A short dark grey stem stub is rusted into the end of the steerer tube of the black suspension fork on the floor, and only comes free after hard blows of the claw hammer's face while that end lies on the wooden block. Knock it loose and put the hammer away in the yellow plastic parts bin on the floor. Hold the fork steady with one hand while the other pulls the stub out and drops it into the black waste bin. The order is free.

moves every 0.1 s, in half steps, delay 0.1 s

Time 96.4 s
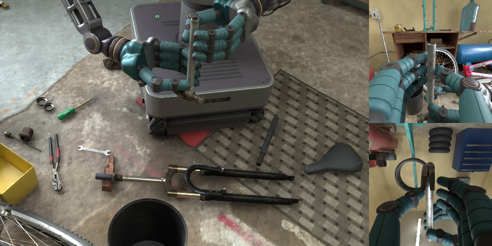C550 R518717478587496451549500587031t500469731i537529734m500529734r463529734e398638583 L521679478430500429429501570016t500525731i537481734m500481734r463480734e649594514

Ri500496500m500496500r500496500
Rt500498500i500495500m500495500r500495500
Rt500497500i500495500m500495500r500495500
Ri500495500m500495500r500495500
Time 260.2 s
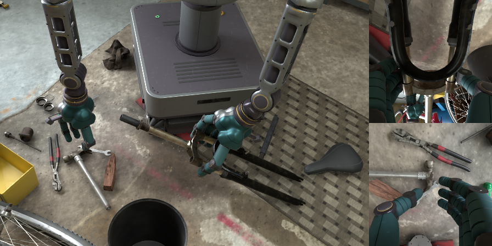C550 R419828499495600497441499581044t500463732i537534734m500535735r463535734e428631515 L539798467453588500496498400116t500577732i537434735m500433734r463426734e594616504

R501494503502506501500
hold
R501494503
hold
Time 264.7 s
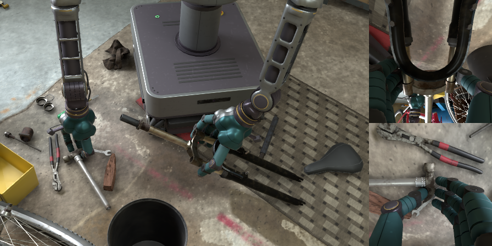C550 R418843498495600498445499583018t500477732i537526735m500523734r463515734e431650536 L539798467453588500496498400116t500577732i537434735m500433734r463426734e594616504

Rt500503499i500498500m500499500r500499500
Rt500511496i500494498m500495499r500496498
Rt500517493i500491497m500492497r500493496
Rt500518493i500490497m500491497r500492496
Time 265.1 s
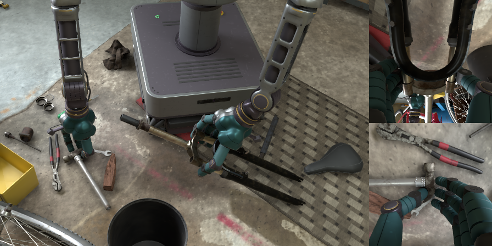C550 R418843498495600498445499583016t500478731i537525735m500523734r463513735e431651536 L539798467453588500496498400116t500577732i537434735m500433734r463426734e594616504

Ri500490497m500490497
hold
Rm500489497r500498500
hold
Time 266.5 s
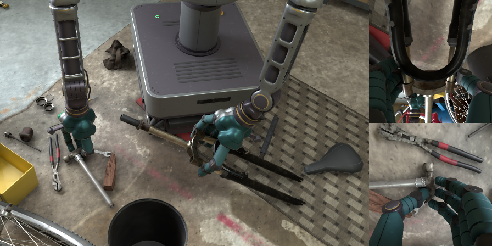C550 R419841498495600498445499584013t500481731i537524735m500523734r463505731e430648534 L539798467453588500496498400116t500577732i537434735m500433734r463426734e594616504

R501476503
R499478502
R499482502500498500500
R502486501
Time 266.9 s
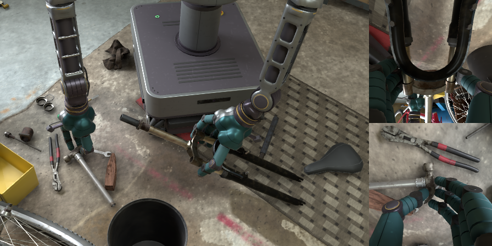C550 R418838498495600498445499584013t500481731i537523735m500523734r463505731e427644530 L539798467453588500496498400116t500577732i537434735m500433734r463426734e594616504

hold
hold
hold
hold
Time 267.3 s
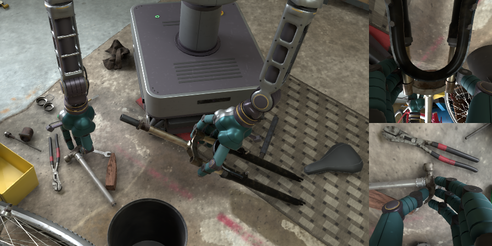C550 R419838498495600498445499583013t500481731i537523735m500523734r463505731e427643530 L539798467453588500496498400116t500577732i537434735m500433734r463426734e594616504

hold
hold
R501494498
hold
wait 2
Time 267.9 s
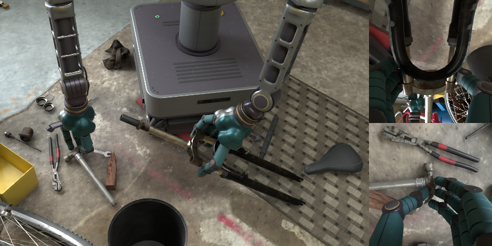C550 R419838497495600498445499584013t500481731i537523735m500523734r463505731e427644530 L539798467453588500496498400116t500577732i537434735m500433734r463426734e594616504

R501490509497504501500
R501490520497512501500
R500490526500518500500
R501490529500518500500e502496490
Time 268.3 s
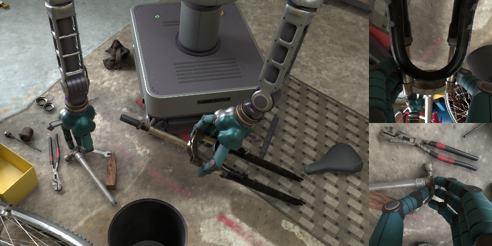C550 R419837499495600497448499586013t500481731i537522735m500523734r463505731e427642528 L539798467453588500496498400116t500577732i537434735m500433734r463426734e594616504

R501488529500518500500e508494481
R500488530500518500500t500515494m500486495r500499500e509494478
R500490532502518501500e500496489
R500490532502518501500e490500503
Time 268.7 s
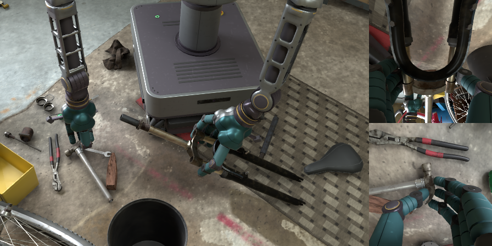C550 R419837504495600498460500592013t500481731i537520734m500523734r463505731e428640525 L539798467453588500496498400116t500577732i537434735m500433734r463426734e594616505

R503490534500518500500e478500517
R502490533499518502500
R503492536499518502500i500495498m500485495r500498499
R503494536498520499500
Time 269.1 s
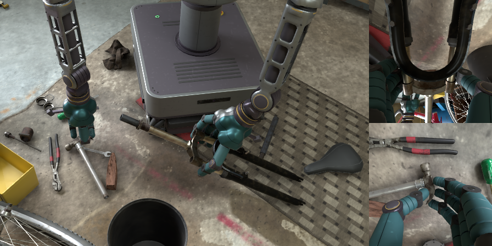C550 R418837511495600500472499596013t500481731i537519734m500523734r463505731e424640528 L539798467453588500496498400116t500577732i537434735m500433734r463426734e594616504

R501494539498520499500
R499494540498520499500e472506542
R500494543498518499500e474508541
R498496542498518499500e476510544
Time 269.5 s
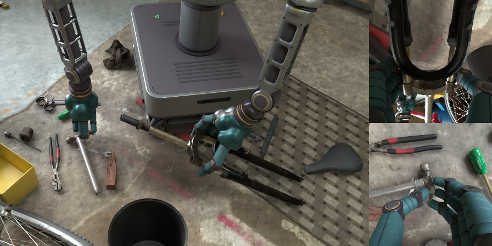C550 R419837519494600501485498599013t500481731i537519733m500522735r463505731e417640537 L539798467453588500496498400116t500577732i537434735m500433734r463426734e594616504

R496500546498516499500e478512549
R496502546498516499500e481514551
R496508546498514499500e492518546
R497512540498512499500e502520538
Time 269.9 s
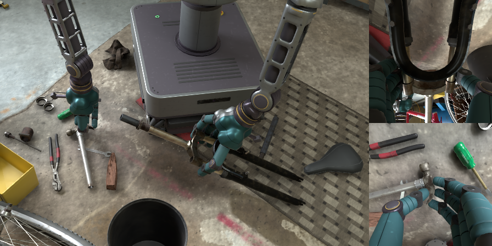C550 R418838528494600502497498600013t500481731i537518733m500522735r463505731e413642546 L539798467453588500496498400116t500577732i537434735m500433734r463426734e594616504

R498514527t500516494i500497500r500497499e512522518
R499512513
R498506504
R499500502t500514494i500496498m500483493r500496498
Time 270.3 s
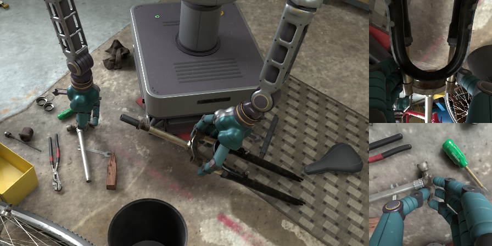C550 R417842533495600501502499600012t500483731i537519734m500523735r463505732e414645552 L539798467453588500496498400116t500577732i537434735m500433734r463426734e594616505

hold
hold
R500492500500498500500
hold
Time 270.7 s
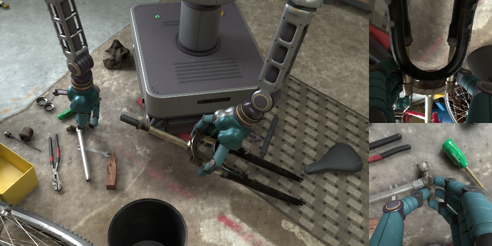C550 R417842533494600501502499600011t500483731i537519733m500523735r463505731e414646552 L539798467453588500496498400116t500577732i537434735m500433734r463426734e594616504

R502494501500500500500
hold
R500492500500498500500
hold
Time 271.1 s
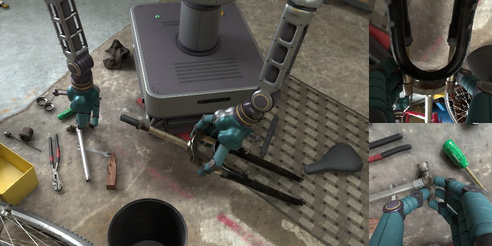C550 R417842533494600501501499600011t500483731i537519733m500523735r463504731e414646551 L539798467453588500496498400116t500577732i537434735m500433734r463426734e594616504

hold
hold
hold
R502498501500502500500t500507497i500498499m500491497r500498499
Rt500499500i500499500m500499500r500499500
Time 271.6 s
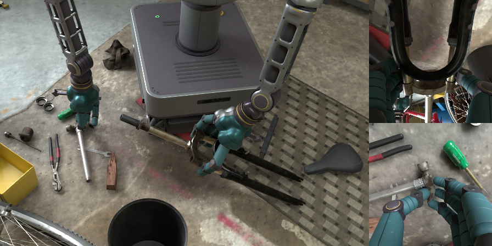C550 R417842533494600501500499600011t500483731i537519733m500523735r463504731e414645551 L539798467453588500496498400116t500577732i537434735m500433734r463426734e594616504

Ri500501500m500501500r500501500
Rt500499500i500502500m500502500r500502500
Rt500498500i500503500m500502500r500503500
Rt500497500i500503500m500502500r500503500
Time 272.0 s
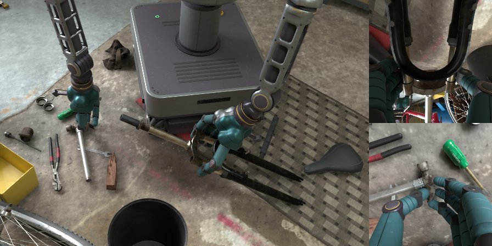C550 R417842533495600501500499600015t500481731i537521734m500525735r463505731e415645551 L539798467453588500496498400116t500577732i537434735m500433734r463426734e594616504

Rt500489500i500509500m500508499r500511500
Rt500485501i500514501m500511499r500519502
Ri500511501m500509500r500520503
Ri500505501m500503500r500517503
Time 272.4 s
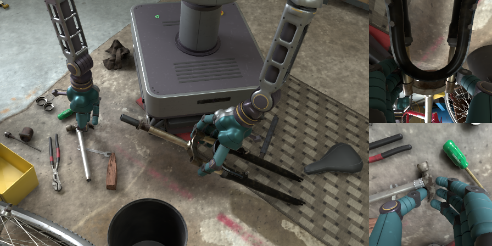C550 R417842533495600501501499600030t500473731i537529734m500531735r463515731e414645550 L539798467453588500496498400116t500577732i537434735m500433734r463426734e594616504

Ri500499500m500498500
Rt500498500
R502484501498504499500
R502462501
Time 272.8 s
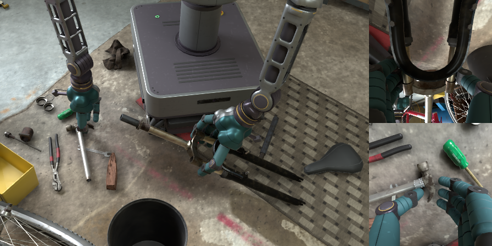C550 R417842533495600501500499600040t500466732i537533734m500534735r463531734e414645550 L539798467453588500496498400116t500577732i537434735m500433734r463426734e594616504

R500434500r500501500
R502410496497500501500
R508398490497500501500t500497500i500503500m500503500r500504500
R518394482496500500500
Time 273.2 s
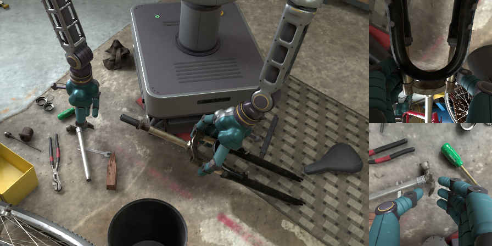C550 R417831533494600501502500600040t500465732i537533734m500533735r463532734e403637556 L539798467453588500496498400116t500577732i537434735m500433734r463426734e594616505

R527396472493498501500
R531398467492498503500
R532400463491498505500
R534400460491498505500
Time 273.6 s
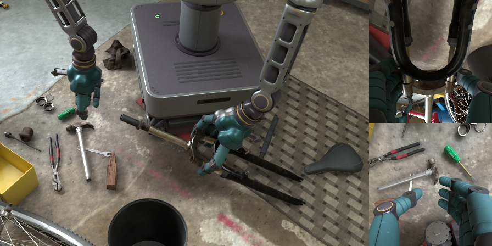C550 R422810528491600496501504600046t500462732i537536734m500536735r463536734e391623561 L539798467453588500496498400116t500577732i537434735m500433734r463426734e594616505

R533400462491498505500
R532400463493498506500
R533398462493498506500e480458496
R533398462491498507500e483460495
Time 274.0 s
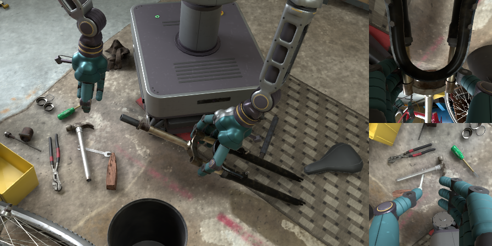C550 R428790520487599491499509600046t500462732i537536734m500536735r463536734e385613561 L539798467453588500496498400116t500577732i537434735m500433734r463426734e594616505

R534400464491498507500e485462489
R537402463491498507500e490466481
R541408463493498508500e497476475
R549418464493498508500
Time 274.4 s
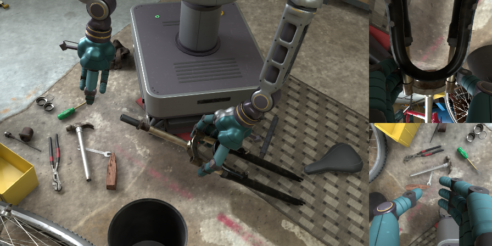C550 R435770512482597485497515599046t500462732i537536734m500536735r463536734e381604560 L539798467453588500496498400116t500577732i537434735m500433734r463426734e594616504

R563432463494498508500
R575446466494500508500
R588460465494500510500
R596472466494500510500
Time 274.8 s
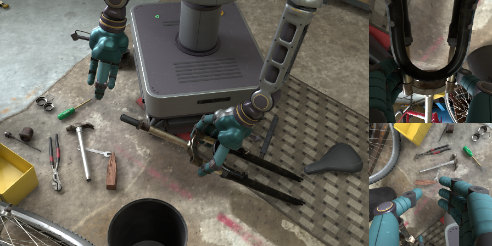C550 R447756505478596481495519598046t500462732i537536734m500536735r463536734e384603552 L539798467453588500496498400116t500577732i537434735m500433734r463426734e594616505

R606480468495500511500e570576429
R608484469495502511500
R611486467495502511500
R611486467495502511500
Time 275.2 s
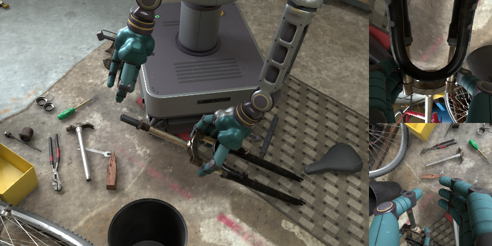C550 R466751498472593478494521598046t500462732i537536734m500536735r463536734e396616539 L539798467453588500496498400116t500577732i537434735m500433734r463426734e594616504

R611486467495500511500
R610486469495500511500e607564438
R608486469495500511500
R608488469494500508500
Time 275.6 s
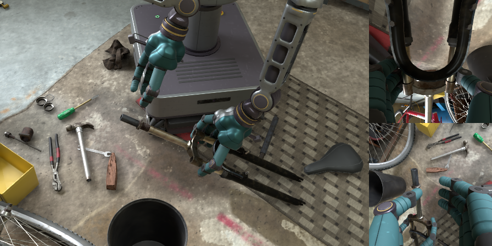C550 R488749491465590476493523597046t500462732i537536734m500536735r463536734e416629525 L539798467453588500496498400116t500577732i537434735m500433734r463426734e594616504

R596500466494500508500e607530438
R577518465e599502426
R553534461497500503500e584476422
R529546462e566462430
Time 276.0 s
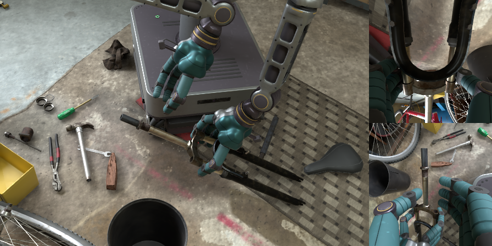C550 R507750484459587474492525597046t500462732i537536734m500536735r463536734e438636512 L539798467453588500496498400116t500577732i537434735m500433734r463426734e594616504

R514546467499498497500e549460442
R506540474e536462454
R504524484e521472470
R500508494e503484486
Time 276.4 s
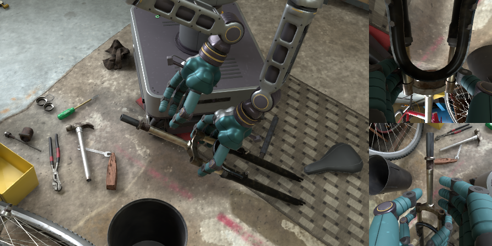C550 R511760476457586473492526596046t500462732i537536734m500536735r463536734e452629500 L539798467453588500496498400116t500577732i537434735m500433734r463426734e594616504

hold
hold
hold
R495512496t500502500i500498500m500498500r500498500
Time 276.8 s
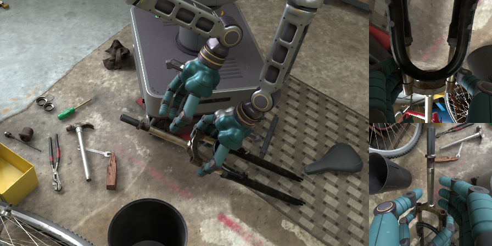C550 R511761475459587473492526596046t500462732i537536734m500536735r463536734e452627498 L539798467453588500496498400116t500577732i537434735m500433734r463426734e594616504

R487528490t500503499i500499500r500499500
R479542487t500502500i500498500r500498500
R477542488
R479540489
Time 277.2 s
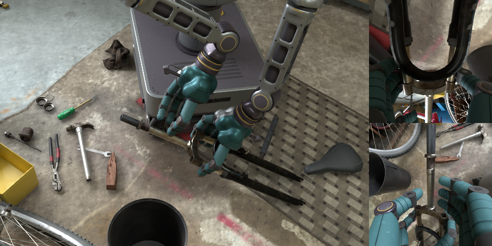C550 R508767474458587473492526596042t500463732i537535734m500534735r463535734e452629499 L539798467453588500496498400116t500577732i537434735m500433734r463426734e594616504

R482534491
R488528493
R489520495
hold
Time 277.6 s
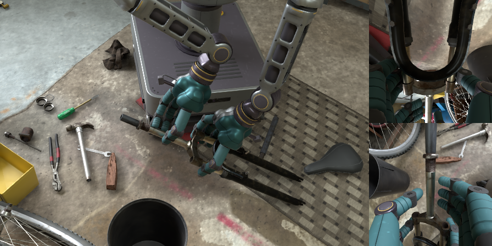C550 R505775471458587473492526596042t500464732i537534734m500534735r463534734e453631501 L539798467453588500496498400116t500577732i537434735m500433734r463426734e594616504

hold
hold
R500496500t500503500i500498500m500497500r500498500
Rt500505500i500496500m500495500r500496500
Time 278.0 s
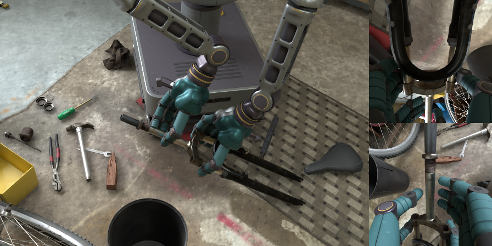C550 R504776471459587473492526596042t500464732i537534734m500534735r463534734e452631501 L539798467453588500496498400116t500577732i537434735m500433734r463426734e594616504

Rt500505500i500496500m500495500r500496500
Rt500505500i500496500m500495500r500496500
Rt500505500i500496500m500495500r500496500
Rt500505500i500496500m500495500r500496500
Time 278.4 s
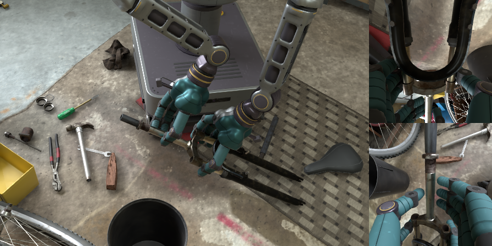C550 R504777471459587473492526596032t500469732i537530734m500529735r463530734e452631501 L539798467453588500496498400116t500577732i537434735m500433734r463426734e594616504

Rt500505500i500496500m500495500r500496500
Rt500505500i500496500m500495500r500496500
Rt500500499i500496500m500495500r500496500
Ri500496500m500500499r500496500
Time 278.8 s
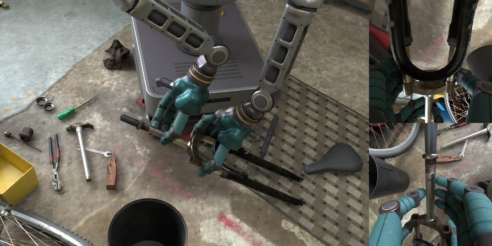C550 R504777471459587473492526596022t500474732i537525734m500524735r463525734e452631501 L539798467453588500496498400116t500577732i537434735m500433734r463426734e594616504

Rt500499499i500495500m500500499r500495500
Ri500495500r500500501
Rt500507498i500498499m500495499r500498499
Rt500514496i500496498m500491498r500495498
Rt500520493i500492496m500489497r500491496
Rt500518493
Rt500518493i500491496m500489496r500490496
hold
Ri500491497
hold
L500496500t500490500i500504500m500504500r500506500
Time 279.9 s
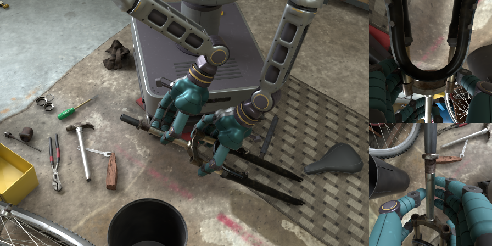C550 R504777471459587473492526596019t500475731i537521734m500522734r463522734e452631501 L539797467453588500496498400116t500577732i537434735m500433734r463426734e594616504

Lt500499500i500501500m500500501r500500501
Lt500501500i500499500m500499500r500499500
Lt500502500i500498500m500499500r500499500
Lt500502500i500498500m500499500r500499500
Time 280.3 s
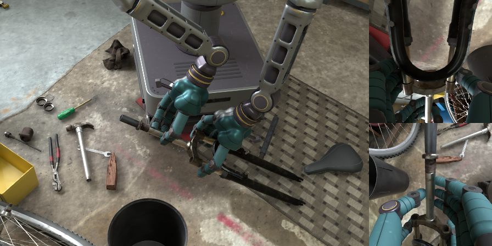C550 R503777471459587473492526596019t500475731i537522734m500522734r463522734e452632501 L539798467453588500496498400120t500579732i537432735m500431735r463424735e594617505

Lt500503500i500498500m500498500r500498500
Lt500509500i500487500m500487500r500492500
Lt500514500i500479499m500479499r500486499
Lt500516500i500475498m500476498r500482499
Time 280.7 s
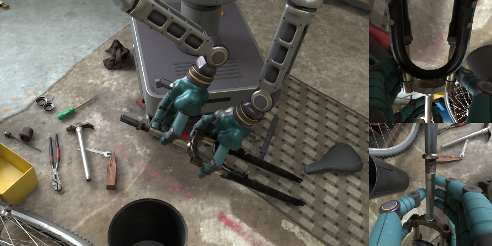C550 R504778471459587473492526596019t500475731i537522735m500522735r463522734e452632501 L539798467453588500496498400133t500584732i537424735m500423735r463418735e594616505

Lt500513500i500481499m500482499r500482499
Lt500509500i500491500m500492500r500492500
Lt500504500i500499501m500499501r500500501
hold
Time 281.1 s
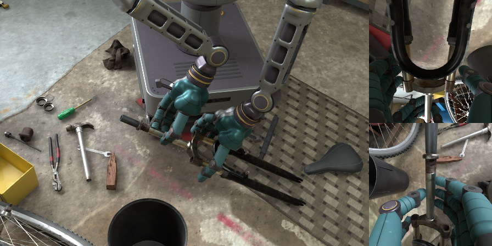C550 R504778471459587473492526596019t500475731i537522735m500522735r463522734e452632501 L539797467453588501496499400168t500598732i537402734m500402734r463401734e593616504

Lt500500499
Lt500499500m500501500
hold
Rt500516494i500489496m500487496
hold
Lt500501500
R499492502 L502492501
R485508500499500497500 L513474501
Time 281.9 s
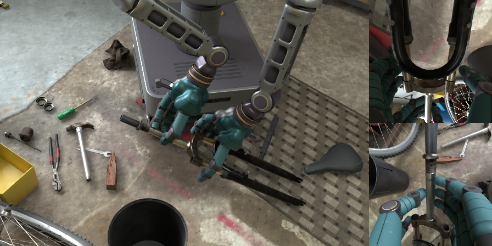C550 R504778471459587473492526596019t500475731i537522735m500522735r463522734e452632501 L539797467453588501496499400166t500598732i537404735m500404735r463404735e593616504

R470526500500500494500 L523452501
R452542500500500489500t500517493i500490496m500488496 L539428501
R448548500499498487500 L550414503
R444552501499498487500e449510535 L560408505
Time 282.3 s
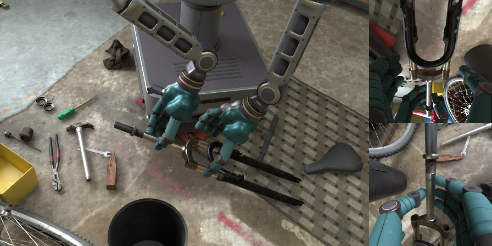C550 R497786470464589473493526596019t500475731i537523735m500522735r463522734e448633504 L544787466454589499497497400166t500599732i537404735m500404735r463404735e600607501

R447552502499498487500 L565410509
R449554503499498487500 L568416513
R450554501499498487500 L568422513
R451556499499500487500 L564434513
